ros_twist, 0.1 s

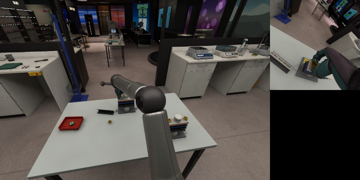R 736 74 154, -1 1 -100, 97 -24 -1, 17, tips 13 32 124, 24 64 125, 6 64 125, -9 40 61, -21 39 55. Base. Camera 28 131 672, 81 -22 -54, -26 -97 0

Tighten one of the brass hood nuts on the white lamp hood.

twist: {linear: {x: -0.003, y: 0.007, z: 0.000}, angular: {x: -0.01, y: 0.00, z: -1.32}}
gripper: {position: 0.003}
thumb: {thumb_x: 0.000, thumb_y: 0.000, thumb_z: 0.000}
index: {index_x: 0.000, index_y: 0.000, index_z: 0.000}
middle: {middle_x: 0.000, middle_y: 0.000, middle_z: 0.000}
ring: {ring_x: 0.000, ring_y: 0.000, ring_z: 0.000}
little: {little_x: -0.002, little_y: 0.000, little_z: -0.012}
cmd_vel: {linear: {x: 0.000, y: 0.000}, angular: {z: 0.00}}
